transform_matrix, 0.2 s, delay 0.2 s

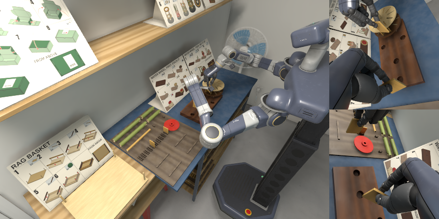R 499 -35 244, -1 0 -100, 60 80 0, 0, tips 15 38 124, 16 54 126, 6 44 69, -10 41 61, -21 40 55. L 484 156 239, -1 0 -100, -26 97 0, 0, tips 15 -39 124, 16 -55 126, 7 -44 69, -10 -41 62, -21 -40 55. Base. Camera 80 981 990, 46 -58 -67, -79 -61 -2
right matrix: -0.796 0.605 -0.007 0.499 0.605 0.796 0.001 -0.035 0.006 -0.003 -1.000 0.244; gripper: 0.000; thumb: 0.015 0.038 0.124; index: 0.016 0.054 0.126; middle: 0.006 0.044 0.069; ring: -0.010 0.041 0.061; little: -0.021 0.040 0.055
left matrix: -0.966 -0.260 -0.005 0.484 -0.260 0.966 0.001 0.156 0.005 0.002 -1.000 0.239; gripper: 0.000; thumb: 0.015 -0.039 0.124; index: 0.016 -0.055 0.126; middle: 0.007 -0.044 0.069; ring: -0.010 -0.041 0.062; little: -0.021 -0.040 0.055
base: 0.000 0.000 0.000

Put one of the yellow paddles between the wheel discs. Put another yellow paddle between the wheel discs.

right matrix: -0.796 0.605 -0.007 0.499 0.605 0.796 0.000 -0.036 0.005 -0.004 -1.000 0.244; thumb: 0.016 0.044 0.123; index: 0.017 0.047 0.124; little: -0.021 0.040 0.056
left matrix: -0.965 -0.260 0.002 0.484 -0.260 0.965 0.002 0.155 -0.003 0.002 -1.000 0.239; thumb: 0.015 -0.045 0.124; index: 0.017 -0.051 0.124
base: 0.001 -0.099 0.001
